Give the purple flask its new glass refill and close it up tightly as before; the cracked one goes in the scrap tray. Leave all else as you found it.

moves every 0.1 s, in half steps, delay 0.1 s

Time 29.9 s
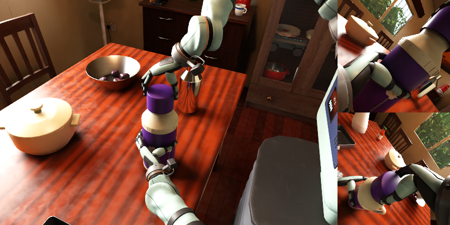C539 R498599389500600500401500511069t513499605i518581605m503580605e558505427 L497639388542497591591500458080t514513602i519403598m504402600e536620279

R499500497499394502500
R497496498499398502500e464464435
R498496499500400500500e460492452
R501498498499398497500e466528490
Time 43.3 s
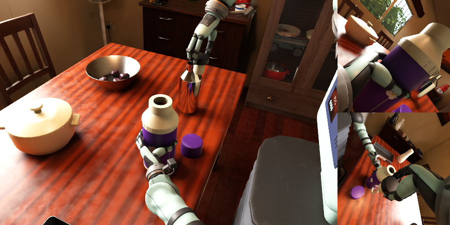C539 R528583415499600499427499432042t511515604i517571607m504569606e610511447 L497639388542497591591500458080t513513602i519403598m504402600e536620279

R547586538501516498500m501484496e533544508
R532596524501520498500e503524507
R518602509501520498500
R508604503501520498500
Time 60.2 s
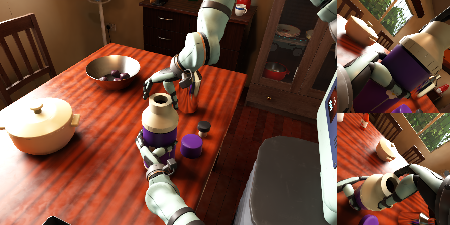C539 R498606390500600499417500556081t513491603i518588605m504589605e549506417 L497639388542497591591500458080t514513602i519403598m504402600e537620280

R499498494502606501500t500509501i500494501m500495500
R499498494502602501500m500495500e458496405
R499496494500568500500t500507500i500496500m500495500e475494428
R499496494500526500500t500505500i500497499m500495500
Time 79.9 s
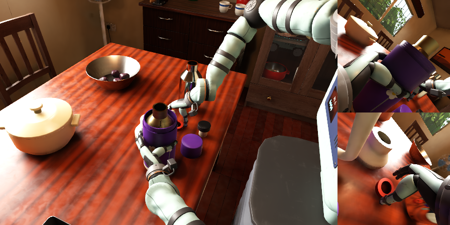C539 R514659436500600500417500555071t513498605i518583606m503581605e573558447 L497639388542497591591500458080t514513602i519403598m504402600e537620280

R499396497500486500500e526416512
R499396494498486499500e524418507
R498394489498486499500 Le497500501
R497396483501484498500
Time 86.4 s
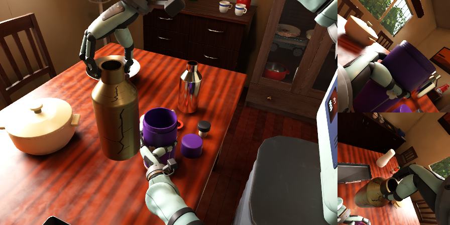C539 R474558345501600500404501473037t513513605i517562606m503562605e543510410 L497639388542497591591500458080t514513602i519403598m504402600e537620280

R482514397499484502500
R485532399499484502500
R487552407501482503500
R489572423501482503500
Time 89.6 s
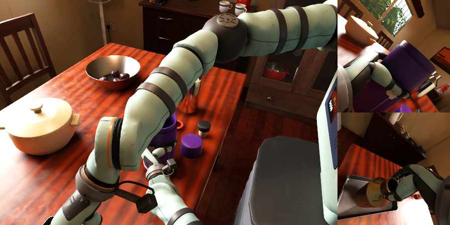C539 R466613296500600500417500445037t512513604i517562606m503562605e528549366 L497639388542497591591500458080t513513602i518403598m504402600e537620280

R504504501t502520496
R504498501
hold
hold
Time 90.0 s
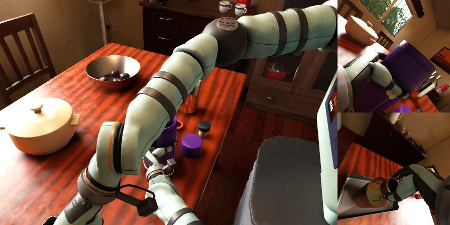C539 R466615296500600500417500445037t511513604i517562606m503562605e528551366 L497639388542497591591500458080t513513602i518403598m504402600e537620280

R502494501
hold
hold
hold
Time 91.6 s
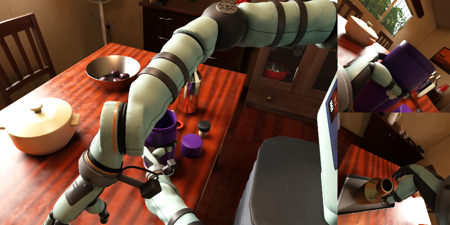C539 R467606301500600500415500447062t512502605i518576606m503577606e527545371 L497639387542497591591500458080t513513602i518403598m504402600e537620280

R538484598498512499500i500502500m501500500e508454597
R538494602499512497500t500501500i500500499e515464594
R539498600501512498500t500501500
R539498600501510498500
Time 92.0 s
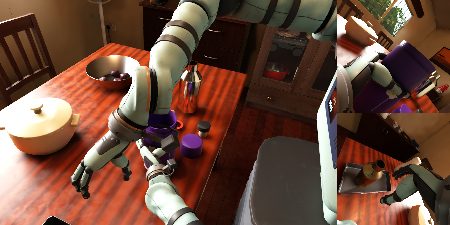C539 R475603321500600500411499455064t512501605i518577605m504577605e529535391 L497639388542497591591500458080t513513602i518403598m504402600e537620280

R539498600501510498500
R539500600501512498500
R541500601501512498500
R539500600501512498500
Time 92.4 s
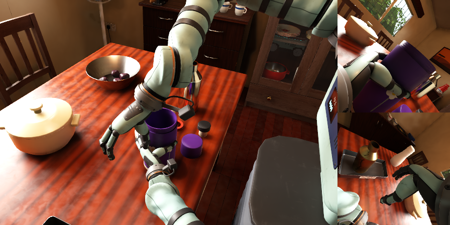C539 R482603343499600500407499462063t512501605i518577605m504577605e536532411 L497639388542497591591500458080t513513602i518403598m504402600e537620280

R539500600501510498500
R539498600501510498500e561488571
R539498600501512498500e565488565
R537500599501512498500e568488560
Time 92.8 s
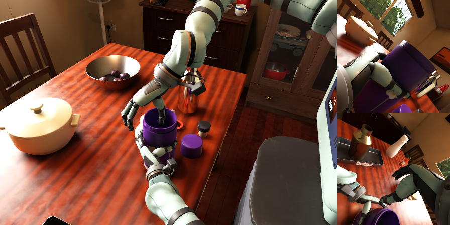C539 R490602365499600500405499470063t512501605i518577605m504577605e548530428 L497639388542497591591500458080t513513602i518403598m504402600e537620280

R537500599501512498500i500499501e572492555
R537498599501510498500t500501500m500499500
R538498598501510498500
R538498598500512500500
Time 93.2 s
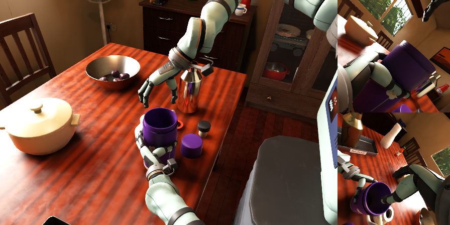C539 R498603387500600500402500478063t513502605i518576606m504577605e564528442 L498639388542497591591500458080t513513602i518403598m504402600e537620280

R537498596500512500500
R535498595501510498500
R537498596501510498500
R537498596501512498500t500504500i500499500m500499500
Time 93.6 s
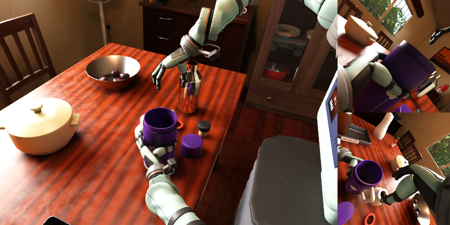C539 R506603410500600499401500486062t513502605i518576606m504577605e582527449 L498639388542497591591500458080t513513602i518403598m504402600e537620280

R536498594500512500500t500501500i500500499e565490507
R536498594500512500500t500504500i500499500m500498500e558490503
R537496596503512499500t500499500i500501500m499500500
R537496596503510499500
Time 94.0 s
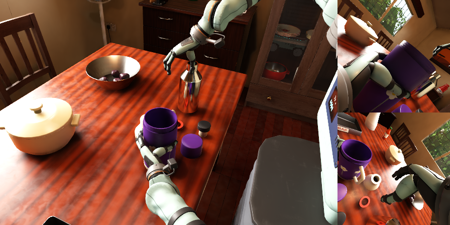C539 R514603431500600499400500495058t513505605i518575605m504575605e598525452 L498639388542497591591500458080t513513602i518403598m504402600e537620280

R535498595501510498500
R535498595500512500500
R536502594500512500500i500499500
R533518584503512499500
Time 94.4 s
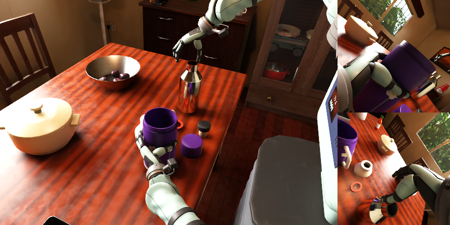C539 R521603453500600499400500504060t513503605i518576606m503576605e609525452 L498639388542497591591500458080t513513602i518403598m504402600e537620280

R527532571503512499500
R516522542
hold
hold
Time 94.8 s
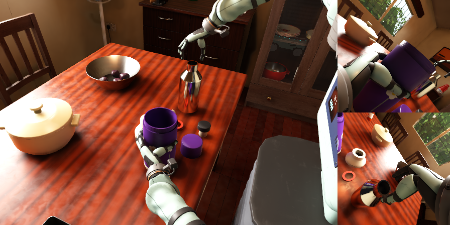C539 R526609466500600499401500510060t513503605i518575606m503576605e611528452 L498639388542497591591500458080t513513602i518403598m504402600e537620280

R501496496
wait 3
Lt498465503m501517502
R499496494
R497496493
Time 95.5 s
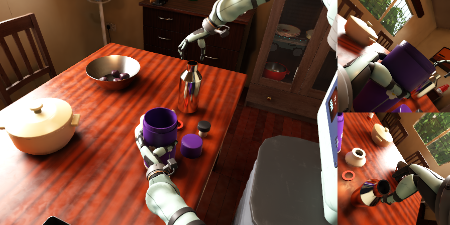C539 R526608466500600500401500510060t513503605i518575606m503576605e611528452 L498639388542497591591500458080t513513602i518403598m504402600e537620280

hold
hold
R507510490
R510526485t500502500i500498500m500497500
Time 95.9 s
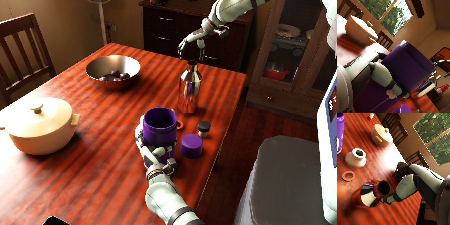C539 R525608466500600500401500510060t513503605i518575606m503576605e611528452 L497639388542497591591500458080t513513602i518403598m504402600e537620280

R508530488t500504500i500496500m500495500
R503526495t500504500
R499514497t500504500i500496500m500495500e487500501
Rt500504500i500496500m500495500
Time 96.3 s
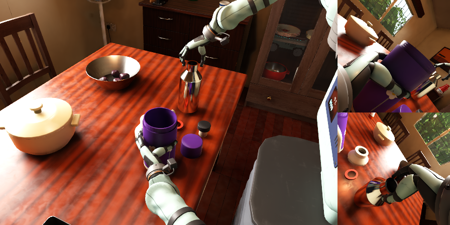C539 R527615464500600500401500510053t513506605i518572606m503572605e609530453 L497639388542497591591500458080t513513602i518403598m504402600e537620280

Rt500504500i500496500m500495500
R502496497t500504500i500496500m500495500
Rt500504500i500495500m500494500
Rt500504500i500495500m500494500
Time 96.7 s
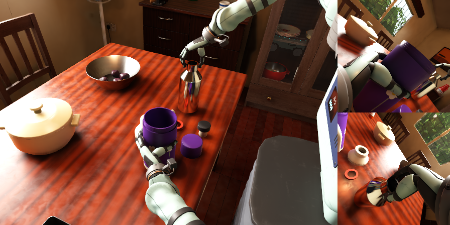C539 R527616464500600500401500510044t513510605i518568606m503566606e609529452 L497639388542497591591500458080t513513602i518403598m504402600e537620280

Rt500504500i500495500m501500500
Rt500499500i500494500
Rt500504499i500497499m500497499
Rt501512498i500493498m500494498
hold
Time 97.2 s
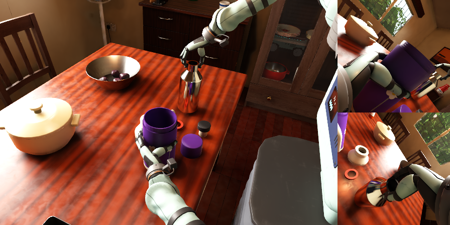C539 R527616464500600500401500510040t513511605i518563606m504564606e609529452 L497639388542497591591500458080t513513602i519403598m504402600e537620280

Rt501514498i500493499m500495499
R501488496i500493499m500495499
R501450496500502500500
R501408496t500514498i499492499m500494499
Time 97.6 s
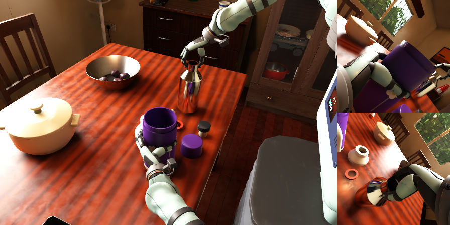C539 R527615464500600500401500510037t513513604i518563605m503563605e609529452 L497639388542497591591500458080t513513602i519403598m504402600e537620280

R501390496500502500500t500516497i499490498m500493498
R501386496500502500500t501518497i499489498
R499388494500502500500t501519497m501492498
R498390492500502500500t501519496
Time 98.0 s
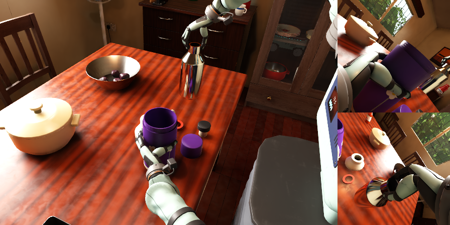C539 R527594464500600500401500512037t513513604i517562605m503563605e617524450 L497639388542497591591500458080t513513602i519403598m504402600e537620280

R497394486500502500500
R493398481500502500500
R490406472500504500500
R485416461
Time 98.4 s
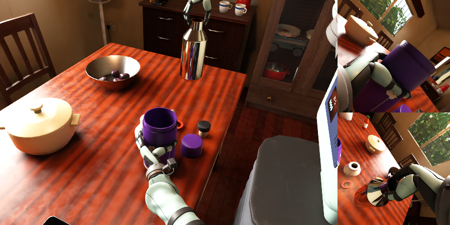C539 R526571462500600500401500513037t513513604i517562605m504563606e621521448 L497639388542497591591500458080t513513602i519403598m504402600e537620280

R481434449500504500500
R477452437
R472472424500502500500e471480500
R467486416500502500500e462476499
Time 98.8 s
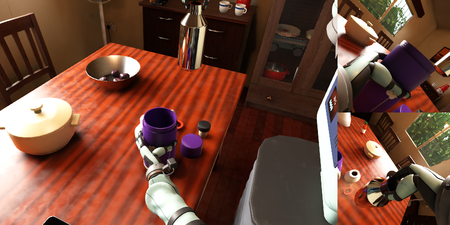C539 R522558452500600500401500516037t513513604i517562605m504563606e618519448 L497639388542497591591500458080t513513602i519403598m504402600e537620280

R464492406500502500500 Lt499465503m499517502
R463494401
R461496400499502502500
R461496400
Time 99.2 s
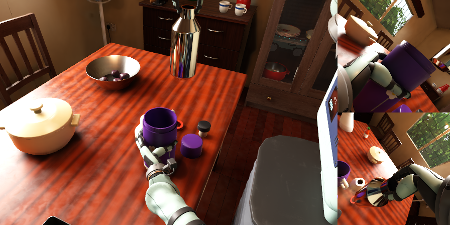C539 R514556432500600501402500518037t513513604i517562605m504563606e608513448 L497639388542497591591500458080t513513602i518403598m504402600e537620280

R462496398498502499500
R463498401498502499500e420468476
R462516402499502502500e419470470
R464532406499502502500
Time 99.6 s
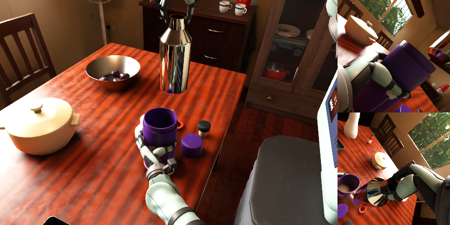C539 R506556410501600500402501520037t513513604i517562605m504563606e592507444 L498639388542497591591500458080t513513602i518403598m504402600e537620280

R470522418500502500500
R477506434
R485496454
R492494473
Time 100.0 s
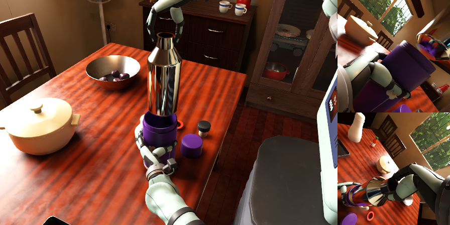C539 R499562393501600500402501521037t513514604i517562605m504563606e576503437 L497639388542497591591500458080t513513602i518403598m504402600e537620280

R498496489
hold
hold
hold
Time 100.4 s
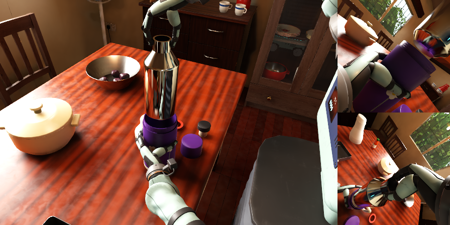C539 R497562389500600500402500521037t513514604i517562605m504563606e573502435 L497639388542497591591500458080t513513602i518403598m504402600e537620280

hold
R502512497
R503532495
R503542495
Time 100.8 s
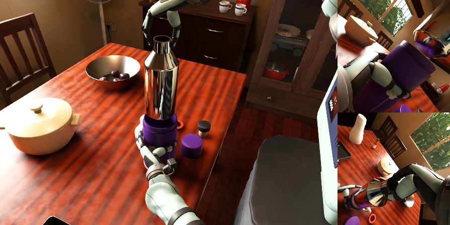C539 R497563389500600500402500521037t513514604i517563605m504563606e573503435 L498639388542497591591500458080t513513602i518403598m504402600e537620280

R502548497
R501562498
R501574498
R503580499t500518496i500488497
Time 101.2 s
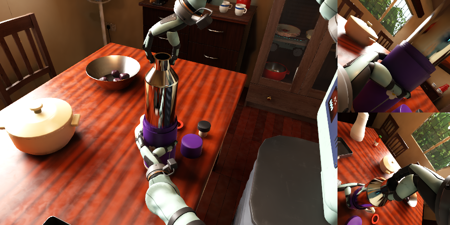C539 R498575389500600500402500521037t513514604i517563605m504563606e569508436 L498639388542497591591500458080t513513602i518403598m504402600e537620280

R504580498
R502580497
R501580498e469550499
R501576498e472552498
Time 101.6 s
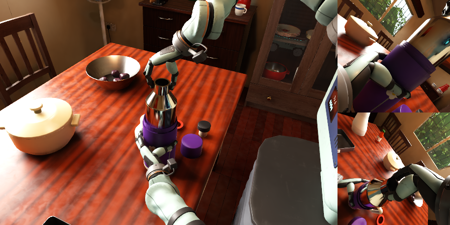C539 R498594389500600500402500521037t512513604i518562605m504563606e562519437 L497639388542497591591500458080t513513602i518403598m504402600e537620280

R502566497e478548500
R504544498e487536501
R504524498e493522500
R501512498e496512499
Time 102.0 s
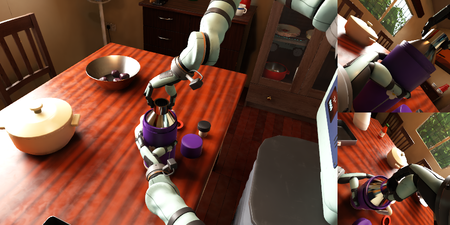C539 R498609389500600500402500521037t512513604i518562605m504563606e558529438 L497639388542497591591500458080t513513602i518403598m504402600e537620280

R501510498e494510498
R501504498
hold
hold
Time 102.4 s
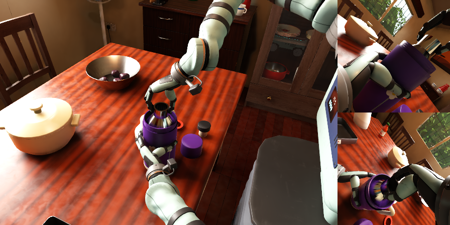C539 R498612389500600500402500521037t512513604i518562605m504563606e557531437 L497639388542497591591500458080t513513602i518403598m504402600e537620280

Rt502519496i499490498m500492497
R502498497t502514498i499492499m500494498
Rt501505500i500497500m500498500
Rt500499500i501500500m500501500
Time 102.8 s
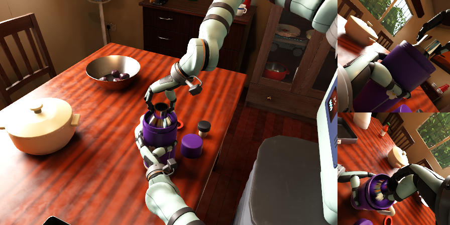C539 R498612389500600500402500521037t512513604i518562605m504563605e557531437 L497639388542497591591500458080t513513602i518403598m504402600e537620280

Rt499499500i500501500m500501500
Rt500498500i500502500m500502500
Rt500498500i500502500m500502500
R501492498t500495500i500506500m500506500
R501474498t500491500i500511500m500512500
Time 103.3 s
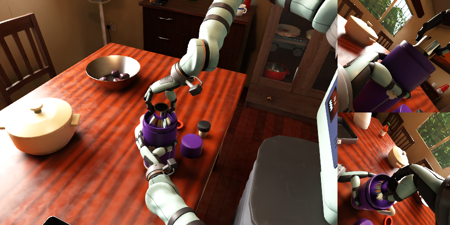C539 R498612389500600500402500521042t512510604i518565606m504566606e557531437 L497639388542497591591500458080t513513602i518403598m504402600e537620280

R502452504t500491500i500511500
R513442528500504500500
R523446556500510500500t501498500
R530466578500512500500
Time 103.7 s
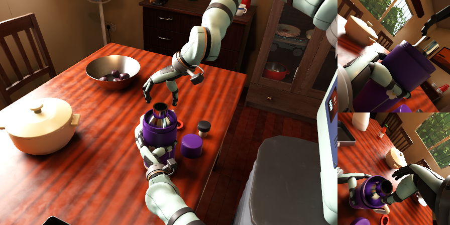C539 R499604392500600500403500522062t512502605i518576606m504577606e562525439 L497639388542497591591500458080t513513602i518403598m504402600e537620280

R532488589500510500500t501500500i500501500e574490533
R533504591500512500500
R534512590500514500500
R533530584503514499500
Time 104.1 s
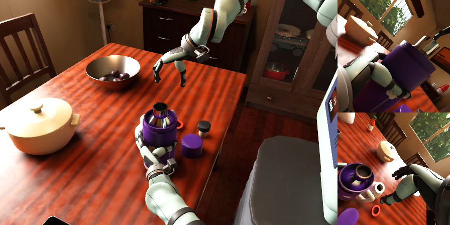C539 R505601411500600499405500531064t513501605i518577606m504577606e578522447 L497639388542497591591500458080t513513602i518403598m504402600e537620280

R530548575503514499500
R523564563500514500500
R519576551500514500500
R514586536502512501500e488546507
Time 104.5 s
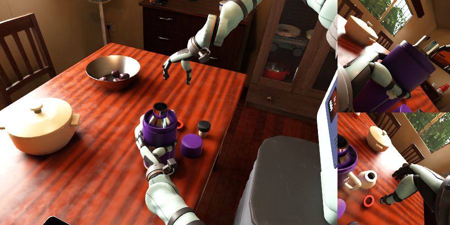C539 R511611428500600499409500541064t513501605i518577606m504577606e588529451 L497639388542497591591500458080t513513602i518403598m504402600e537620280

R511592524502512501500e476554501
R506594516500512500500e471560500
R506594509500510500500 Le502494504
R505594503502508501500
